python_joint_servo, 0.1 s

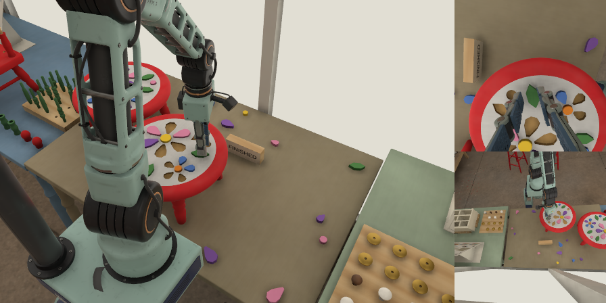R joints -19 10 -6 130 2 40 78, 366 83 200, 0 0 -100, -91 -41 0, 29. Torso joints 323. Base. Camera -190 -356 917, 58 37 -73, 54 -84 -1
arm.servo_j([-0.339, 0.177, -0.106, 2.272, 0.027, 0.695, 1.360])
arm.gripper.move(0.029)
torso.move(0.323)
base.move(0.000, 0.000, 0.000)

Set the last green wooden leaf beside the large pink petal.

arm.servo_j([-0.279, 0.180, -0.134, 2.188, 0.033, 0.779, 1.269])
arm.gripper.move(0.038)
